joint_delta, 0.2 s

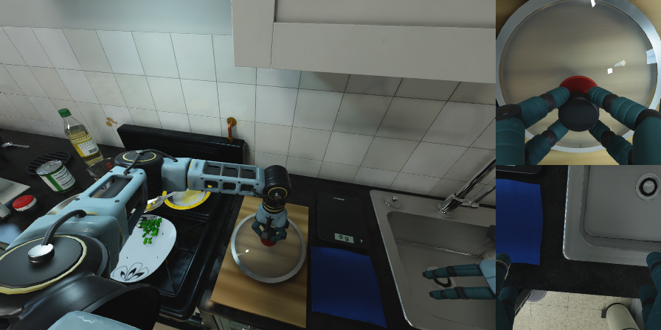R joints 57 58 -56 106 73 -89 106, 499 -260 193, 16 8 -98, 43 -90 -1, 112, tips 18 -71 128, 19 71 128, -19 71 129, -19 -71 128. L joints 66 46 -84 104 -109 82 162, 448 175 90, 0 0 -100, -25 97 0, 16, tips 19 16 130, 19 -16 130, -19 -17 130, -19 18 130. Torso joints 864. Base. Head 33 41. Camera 126 45 666, 63 41 -66, 54 -84 0

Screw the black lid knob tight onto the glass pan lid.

Rt500500500m500500500r500500500 L517500478499508488381484t500495498i500508497m500512496r500489496 E500500
